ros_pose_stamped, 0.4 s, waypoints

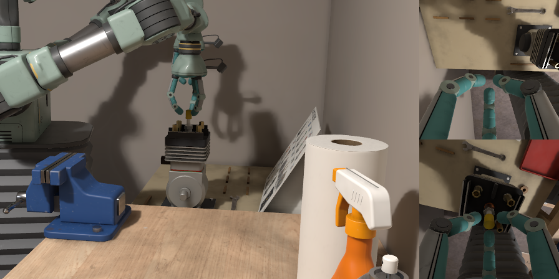R 483 25 289, 0 0 -100, -50 -87 0, 29, tips 0 -23 146, 20 11 146, -20 11 147. L 507 236 350, 1 1 -100, 29 -96 -1, 14, tips 0 15 146, 13 -8 146, -13 -8 146. Base. Camera 314 -1334 494, 16 97 -21, 99 -16 3
right_pose: {position: {x: 0.4827, y: 0.0246, z: 0.2889}, orientation: {x: 0.967, y: -0.256, z: 0.000, w: 0.001}}
right_gripper: {position: 0.0291}
right_thumb: {thumb_x: 0.0000, thumb_y: -0.0226, thumb_z: 0.1464}
right_index: {index_x: 0.0196, index_y: 0.0109, index_z: 0.1461}
right_middle: {middle_x: -0.0196, middle_y: 0.0113, middle_z: 0.1465}
left_pose: {position: {x: 0.5074, y: 0.2355, z: 0.3502}, orientation: {x: -0.989, y: -0.145, z: -0.003, w: 0.004}}
left_gripper: {position: 0.0144}
left_thumb: {thumb_x: 0.0000, thumb_y: 0.0153, thumb_z: 0.1464}
left_index: {index_x: 0.0129, index_y: -0.0077, index_z: 0.1463}
left_middle: {middle_x: -0.0133, middle_y: -0.0075, middle_z: 0.1463}
base: {forward: 0.0000, left: 0.0000, turn_left: 0.000}

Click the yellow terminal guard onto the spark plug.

right_pose: {position: {x: 0.4659, y: -0.0242, z: 0.3351}, orientation: {x: 0.967, y: -0.256, z: 0.001, w: 0.001}}
right_gripper: {position: 0.0292}
right_thumb: {thumb_x: 0.0000, thumb_y: -0.0219, thumb_z: 0.1465}
right_index: {index_x: 0.0199, index_y: 0.0110, index_z: 0.1461}
right_middle: {middle_x: -0.0193, middle_y: 0.0114, middle_z: 0.1465}
left_pose: {position: {x: 0.5072, y: 0.2348, z: 0.3504}, orientation: {x: -0.989, y: -0.145, z: -0.003, w: 0.004}}
left_gripper: {position: 0.0146}
left_thumb: {thumb_x: 0.0000, thumb_y: 0.0159, thumb_z: 0.1468}
left_index: {index_x: 0.0135, index_y: -0.0080, index_z: 0.1462}
left_middle: {middle_x: -0.0135, middle_y: -0.0075, middle_z: 0.1462}
base: {forward: -0.0001, left: -0.0001, turn_left: 0.000}
